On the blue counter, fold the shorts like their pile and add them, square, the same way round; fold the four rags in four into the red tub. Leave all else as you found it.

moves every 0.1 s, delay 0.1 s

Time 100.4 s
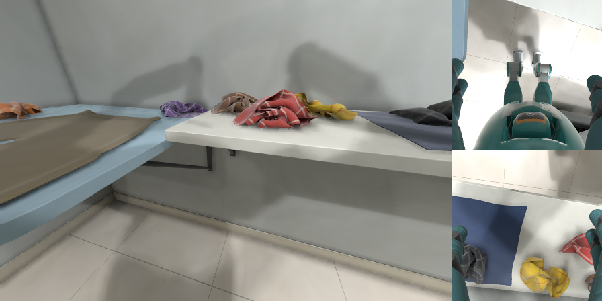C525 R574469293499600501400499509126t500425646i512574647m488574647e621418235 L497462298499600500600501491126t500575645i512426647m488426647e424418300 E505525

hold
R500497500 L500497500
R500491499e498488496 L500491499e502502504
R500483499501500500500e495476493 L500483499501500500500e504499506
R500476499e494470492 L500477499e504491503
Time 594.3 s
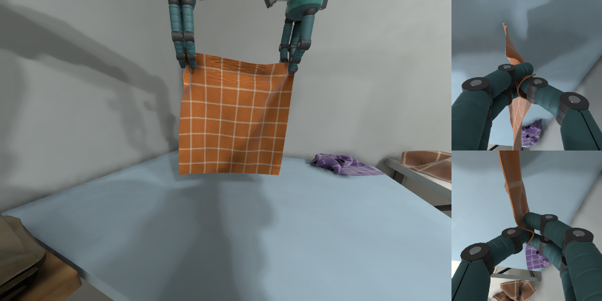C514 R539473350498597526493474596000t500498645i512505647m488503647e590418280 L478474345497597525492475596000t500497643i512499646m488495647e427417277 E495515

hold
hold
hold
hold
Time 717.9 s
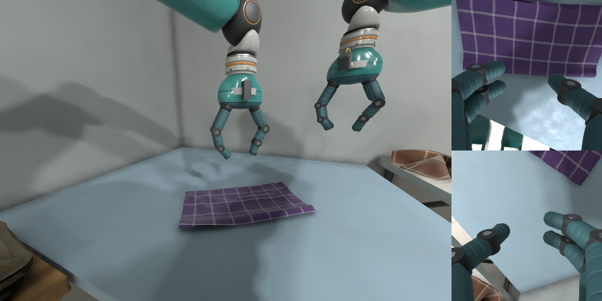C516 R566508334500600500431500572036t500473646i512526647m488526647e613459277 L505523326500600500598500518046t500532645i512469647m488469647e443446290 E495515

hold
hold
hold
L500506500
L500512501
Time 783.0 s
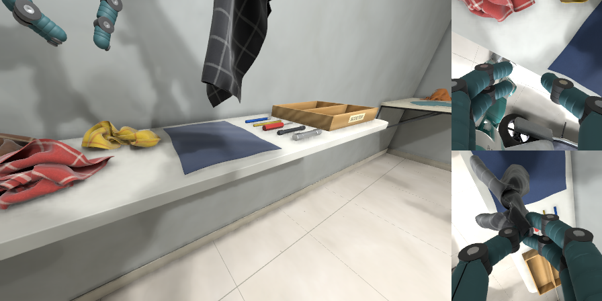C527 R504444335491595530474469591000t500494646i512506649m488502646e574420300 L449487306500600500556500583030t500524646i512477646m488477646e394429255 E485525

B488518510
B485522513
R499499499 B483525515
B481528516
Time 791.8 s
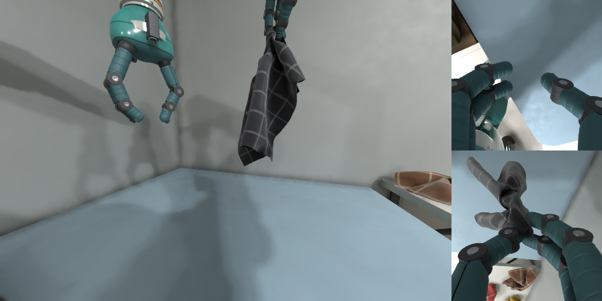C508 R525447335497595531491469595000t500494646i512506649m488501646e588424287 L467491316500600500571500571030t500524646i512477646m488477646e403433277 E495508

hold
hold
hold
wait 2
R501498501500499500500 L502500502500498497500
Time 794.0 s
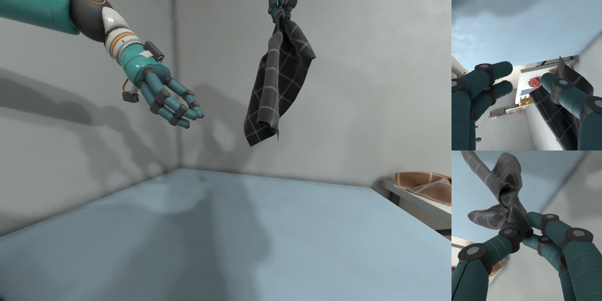C508 R529434339496592540463462585000t500494646i512507649m488501646e587419284 L482490326572570503524472593030t500524646i512477646m488477646e388452272 E495508

R502492503503495497500 L506502505495494486500
R501492503503494497500 L506502505495494486500
R501492503502494497500 L506502505494494485500
R501492504502494497500 L506503505494494485500
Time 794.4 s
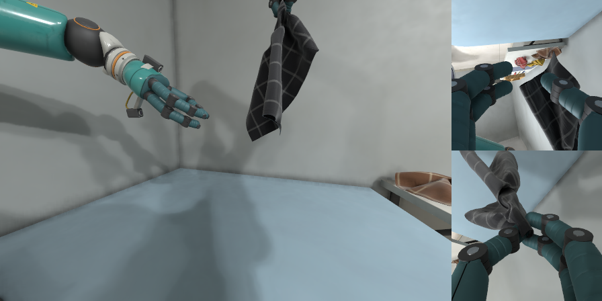C508 R530431340496590543455460580000t500494646i512507649m488501646e587418283 L486491328585553504510476597030t500524646i512477646m488477646e385460272 E495508

R500492504502494497500 L507502505495494486500
R500492503503495497500 L507502504495495485500e498521499
R501492502503495497500 L507503504496496484500
R502492503502494497500 L507503504497497484500
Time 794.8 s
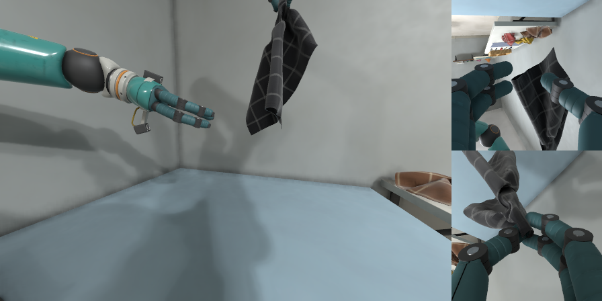C508 R530427342497589546446460574000t500494646i512507649m488501646e585417283 L489491331594533508497484599030t500524646i512477646m488477646e384470271 E495508

R501492504502494497500 L506503503497498484500
R501493504502494498500 L506503503497498484500
R501492503503494498500 L507503503498497484500
R502491503503495497500 L507504503498497484500
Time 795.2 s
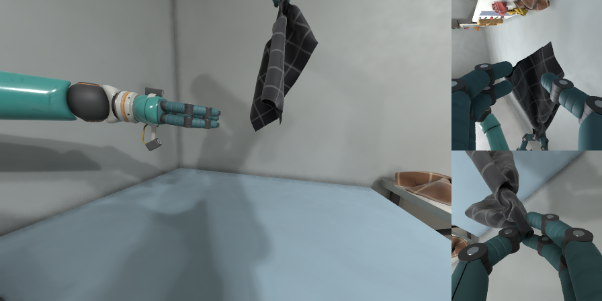C508 R531424343496587548438460567000t500494646i512507649m488501646e585416283 L492492332599509511490490599030t500524646i512477646m488477646e384484270 E495508

R501492503502495497500 L507504503497497484500
R501492503502494497500 L507504503497498483500
R501492503502494497500 L507503503498498484500
R501494503502496498500 L506502502498498487500
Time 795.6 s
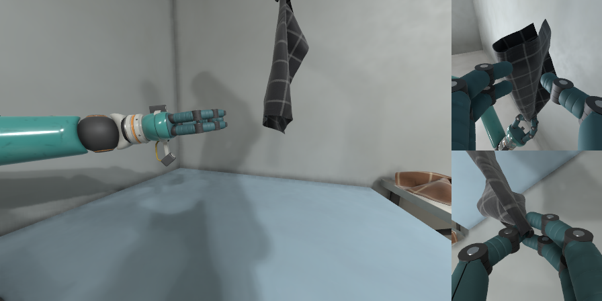C508 R532419345495586551430461559000t500494646i512507649m488501646e584415282 L496493334597482515484497599030t500524646i512477646m488477646e391506267 E495508

R500496502502497498500 L504502502499498491500
L502501501500499495500
hold
R500500500
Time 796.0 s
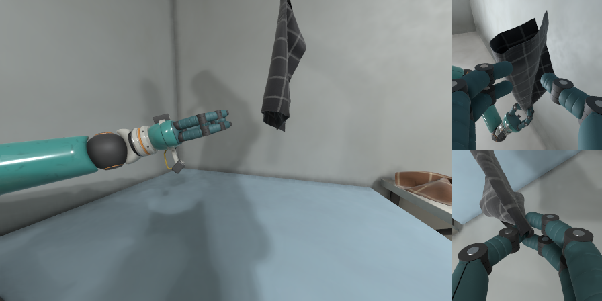C508 R532418346496585553428461557000t500494646i512507649m488501646e583415282 L497493334595474517483500598030t500524646i512477646m488477646e395512266 E495508

L500501500
hold
hold
hold
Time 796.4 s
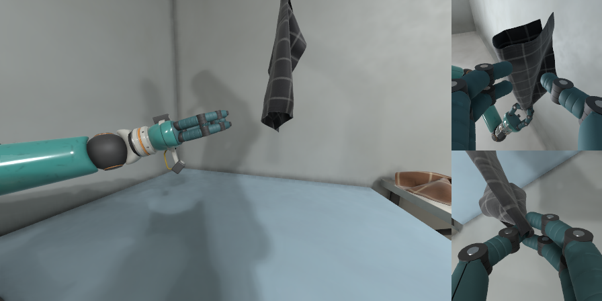C508 R532418346496585553428461557000t500494646i512507649m488501646e583415282 L497493334595474517483500598030t500524646i512477646m488477646e395512266 E495508

hold
hold
hold
hold
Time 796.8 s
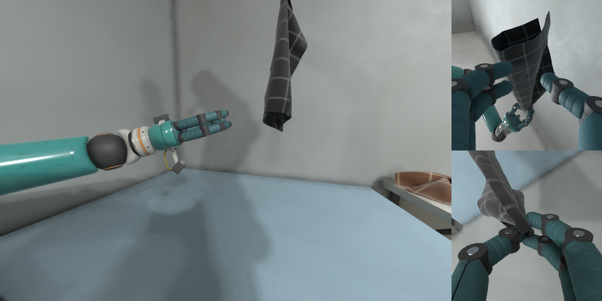C508 R532418346496585553428461557000t500494646i512507649m488501646e583415282 L497493334595474517483500598030t500524646i512477646m488477646e395512266 E495508

hold
hold
hold
hold
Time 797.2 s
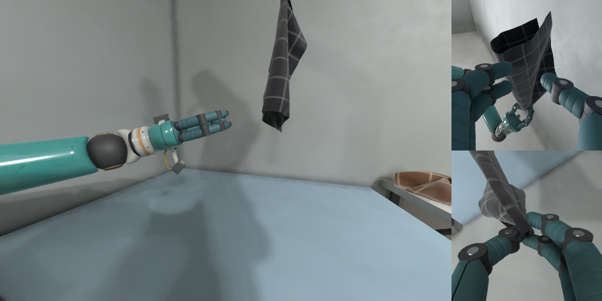C508 R532418346496585553428461557000t500494646i512507649m488501646e583415282 L497493334595474517483500598030t500524646i512477646m488477646e395512266 E495508

hold
hold
hold
hold
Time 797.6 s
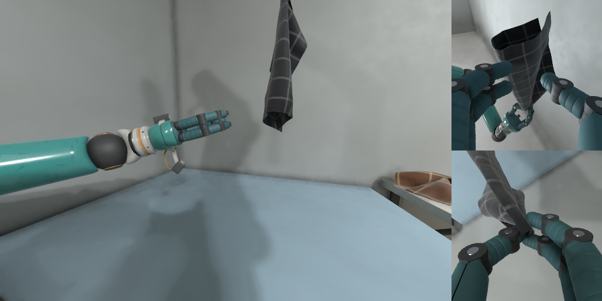C508 R532418346496585553428461557000t500494646i512507649m488501646e583415282 L497493334595474517483500598030t500524646i512477646m488477646e395512266 E495508

hold
hold
hold
hold
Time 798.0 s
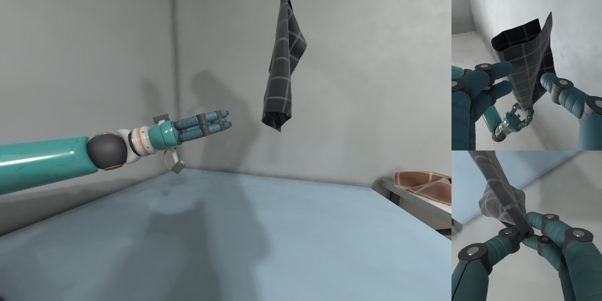C508 R532418346496585553428461557000t500494646i512507649m488501646e583415282 L497493334595474517483500598030t500524646i512477646m488477646e395512266 E495508

hold
hold
hold
hold
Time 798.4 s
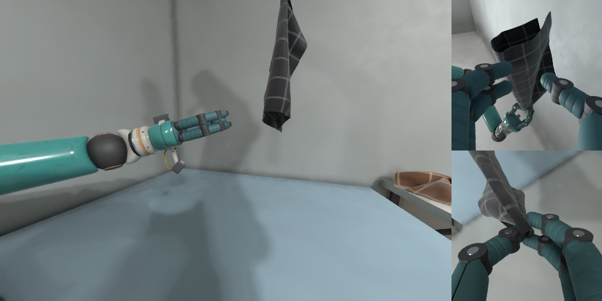C508 R532418346496585553428461557000t500494646i512507649m488501646e583415282 L497493334595474517483500598030t500524646i512477646m488477646e395512266 E495508

hold
R501500500500497499500
R501500500500493497500 L499500501500501500500
R501500500500490494500e501498498
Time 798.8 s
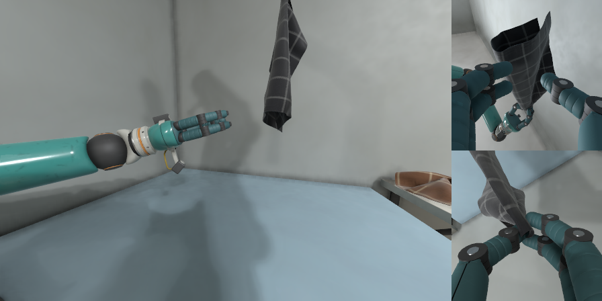C508 R532418346495585553425462554000t500494646i512507649m488501646e584415282 L497493334595474517483500599030t500524646i512477646m488477646e395512266 E495508

R502500500500488492500 L499501501500502500500
R502499500500487492500 L498501501
R503500501500487492500 L498501502500501500500
R502500501500487492500 L498500502500502500500
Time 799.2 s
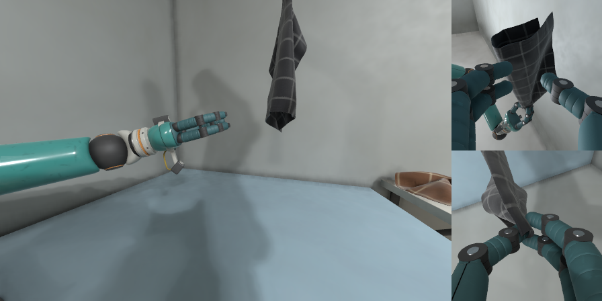C508 R533418346495585552413471539000t500494646i512507649m488501646e584415282 L496494335595474515485500599030t500524646i512477646m488477646e395512267 E495508

R502500500500487492500 L498501502
R502500500500487492500 L498501501500502500500
R502500500500487492500 L499500501500502500500
R502500500500487493500 L499500502500502500500
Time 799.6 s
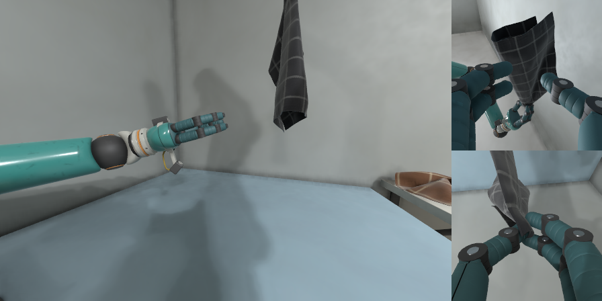C508 R534418346495586551404482521000t500494646i512507649m488501646e584415282 L495494335596474512488500599030t500524646i512477646m488477646e396511267 E495508

R502500500500487492500 L498501502
R502500500501487492500 L498501501500501500500
R500500500501487492500 L498501501500502500500
R500500500500487492500 L498501502500502500500
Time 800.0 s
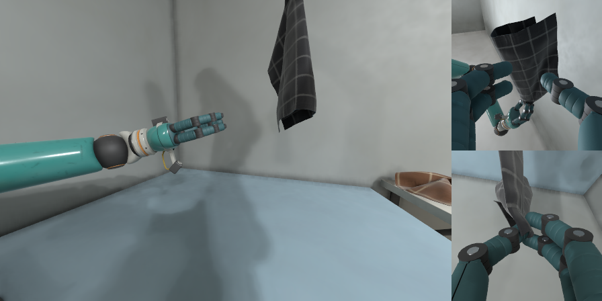C508 R534418346495586551400494500000t500495646i512507649m488501646e584416282 L494494336596474509490500600030t500524646i512477646m488477646e396510268 E495508

R500500500500487492500 L499501502500502500500
R500500500501487493500e502498497 L499501502
R500500500501486493500 L498501502500502500500
R500499499501487492500 L498500501
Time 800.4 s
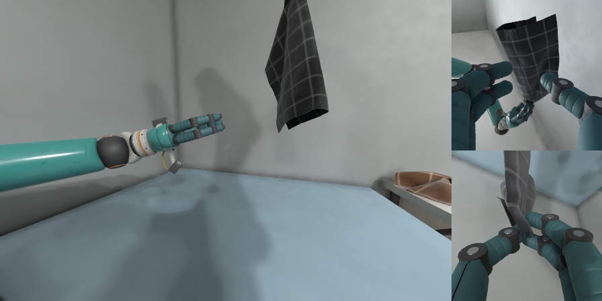C508 R534418346495586551402506480000t500495646i512507649m488501646e584415282 L494495337596474507493500600030t500524646i512477646m488477646e397510270 E495508

R500500500501487492500 L498500501500501500500
R500500500500487492500 L498502502500502500500
R500500500500487492500 L498501502
R500500500501487492500 L499500501500502500500
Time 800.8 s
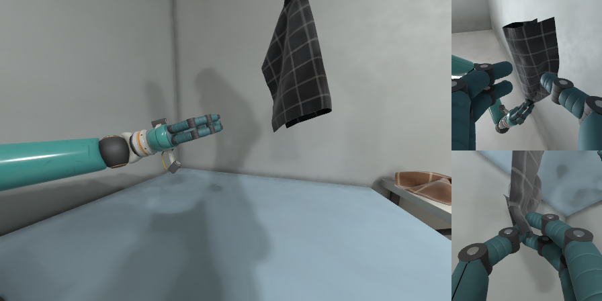C508 R534418346495586551410518461000t500495646i512507649m488501646e584415282 L493495338596474504496500600030t500524646i512477646m488477646e398509271 E495508

R500500500501487492500 L498501501
R500500500501487492500 L499501502500502500500
R500500500500487492500 L498501502
R500500500500487493500 L498500502500502500500
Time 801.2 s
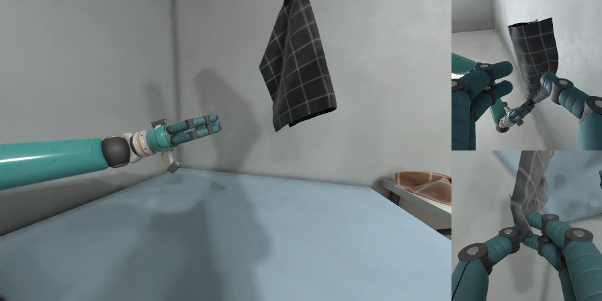C508 R534418346495586551422529444000t500495646i512507649m488501646e584416283 L492495338597474502498500600030t500524646i512477646m488477646e399508272 E495508

R500500500501487493500 L498501501
R500500500501486492500 L499501501500501500500
R500500500500486492500 L499501501500502500500
R499500500500487492500 L498500502
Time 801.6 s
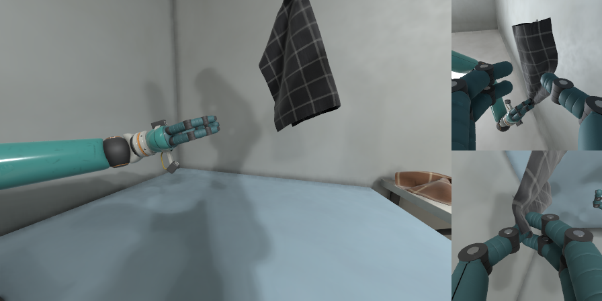C508 R534418346495586551439538430000t500495646i512507649m488501646e584416283 L491495339597474499501500600030t500524646i512477646m488477646e400508273 E495508

R500500500501487492500e501498498 L498501502500502501500
R500500500501487492500 L498501502
R500499500501487493500 L499501502500501500500
R500500500501487493500 L499501501500502500500
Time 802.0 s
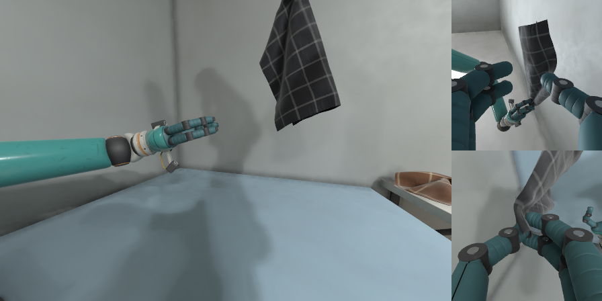C508 R534418346495586551459545420000t500495646i512507649m488501646e584416282 L490496339597475497503500600030t500524646i512477646m488477646e401507274 E495508

R500500500501487492500 L498501502500502500500
R500500500500487492500 L498501502500502500500
R500500500500487492500
R500500500501487492500 L499500501500502500500
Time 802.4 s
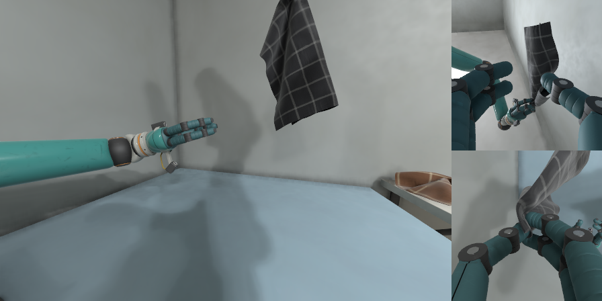C508 R534418346495586551482549415000t500495646i512507649m488501646e584416283 L490496340597475494506500600030t500524646i512477646m488477646e403506275 E495508

R500500500501487492500 L498501501
R500500500500490494500 L498501502500501500500
R500500500500493496500 L499501501500501500500
R500500500500496498500
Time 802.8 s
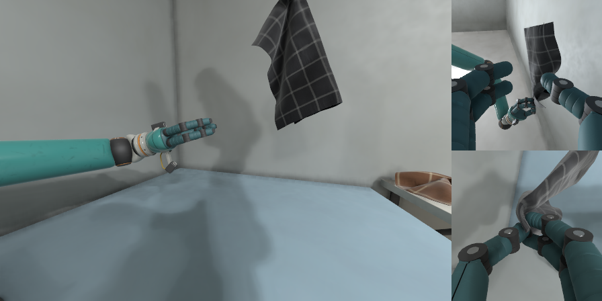C508 R534418346495586551502551414000t500495646i512507649m488501646e584416283 L489497341596475492508500600030t500524646i512477646m488477646e404506276 E495508

hold
hold
hold
hold
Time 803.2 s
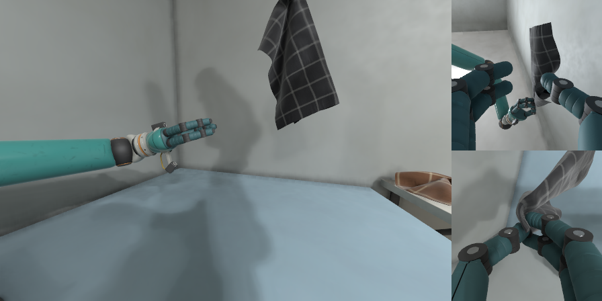C508 R534418346495586551504551414000t500495646i512507649m488501646e584416283 L489497341596475492508500600030t500524646i512477646m488477646e404506277 E495508

hold
hold
hold
hold
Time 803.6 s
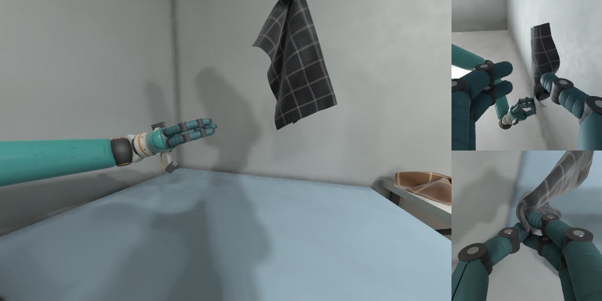C508 R534418346495586551504551414000t500495646i512507649m488501646e584416283 L489497341596475492508500600030t500524646i512477646m488477646e404506277 E495508

hold
hold
hold
hold
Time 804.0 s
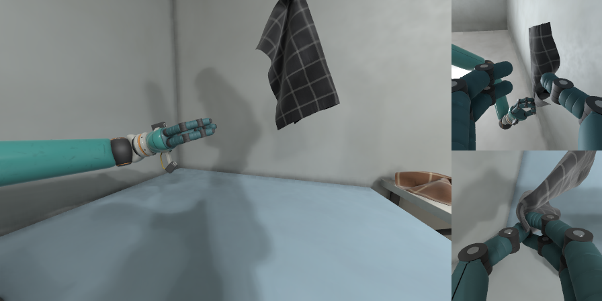C508 R534418346495586551504551414000t500495646i512507649m488501646e584416283 L489497341596475492508500600030t500524646i512477646m488477646e404506277 E495508

hold
hold
hold
hold
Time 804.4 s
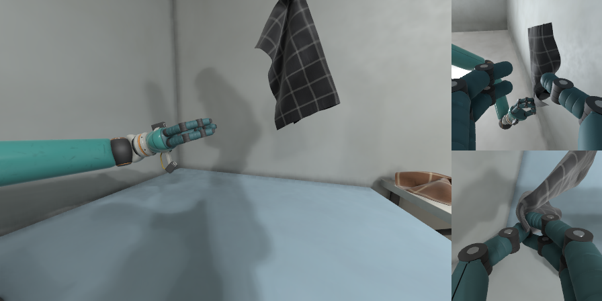C508 R534418346495586551504551414000t500495646i512507649m488501646e584416283 L489497341596475492508500600030t500524646i512477646m488477646e404506277 E495508

hold
hold
hold
hold
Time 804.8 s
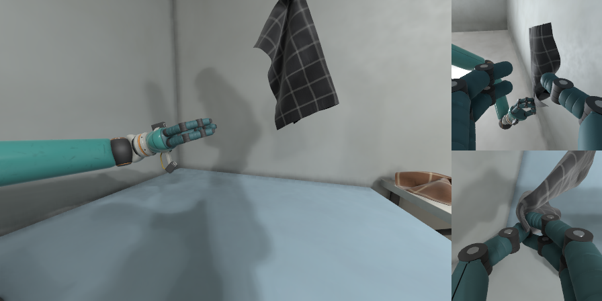C508 R534418346495586551504551414000t500495646i512507649m488501646e584416283 L489497341596475492508500600030t500524646i512477646m488477646e404506277 E495508

hold
hold
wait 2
R499500500500497498500 L502500501
R499500499501495496500 L505501503500501499500
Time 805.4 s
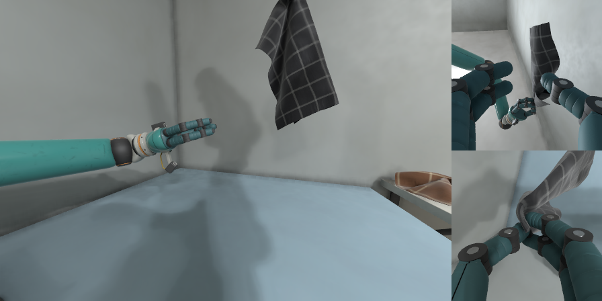C508 R534418346495586551504551414000t500495646i512507649m488501646e584416283 L489497341596475492508500600030t500524646i512477646m488477646e404506277 E495508

R499500499501492495500 L509501504500502499500
R499500500500489494500 L512501505500502499500
R498500500500489493500e499497497 L512501505500502499500
R497500499501489493500 L512502505499502499500
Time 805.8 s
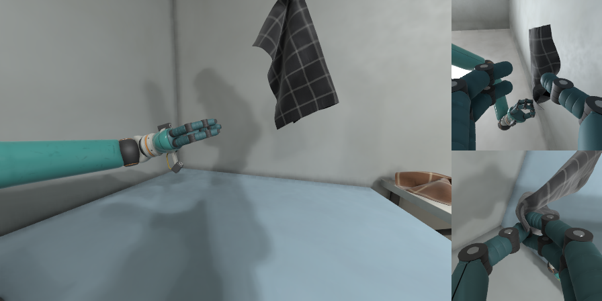C508 R534418346495586551518551416000t500495646i512507649m488501646e584416283 L493497342596473490511500599030t500524646i512477646m488477646e409506279 E495508

R498499498501489493500 L512501505500501498500
R499500499500489493500 L512502505500501498500
R498500500500488493500 L512502505500502499500
R498500500501488494500 L512501505500502499500
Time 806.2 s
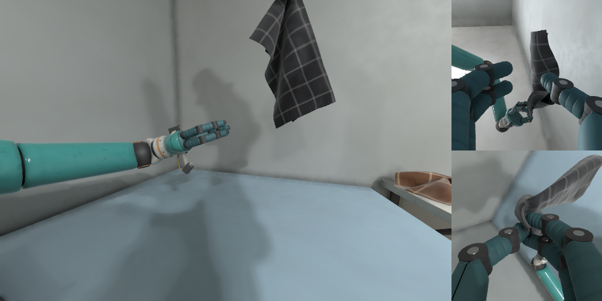C508 R533418345496586551537549421000t500495646i512507649m488501646e583415283 L498497345595471488513500599030t500524646i512477646m488477646e416506282 E495508

R498500499501489494500 L512501505500502499500
R498500499501490493500 L511501504500502499500
R498500499500491494500 L509502503
R499500499500493496500 L507501503
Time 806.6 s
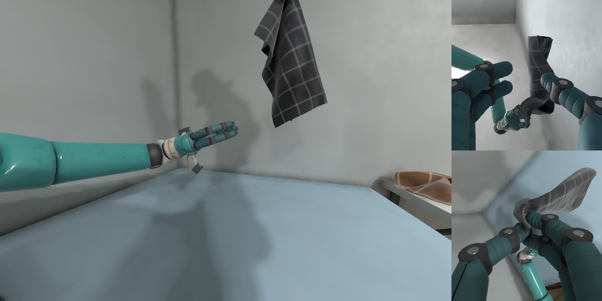C508 R532418345496586552555545430000t500495646i512507649m488501646e583416283 L503498346594469484517500599030t500524646i512477646m488477646e425504286 E495508

hold
hold
hold
hold
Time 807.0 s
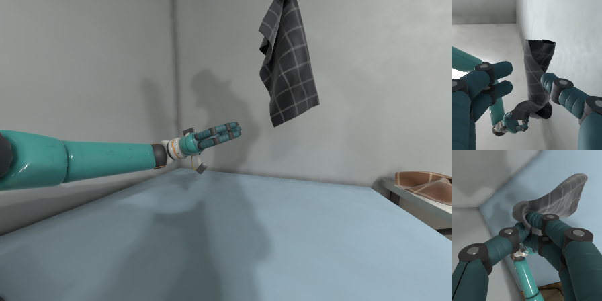C508 R532418345496586551561543433000t500495646i512507649m488501646e583416283 L505498347594469484517500599030t500524646i512477646m488477646e427504286 E495508

hold
hold
hold
hold
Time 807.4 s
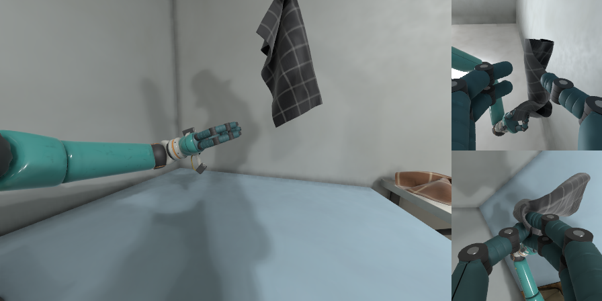C508 R532418345496586551561543433000t500495646i512507649m488501646e583416283 L505498347594469484517500599030t500524646i512477646m488477646e427504286 E495508

hold
hold
hold
hold
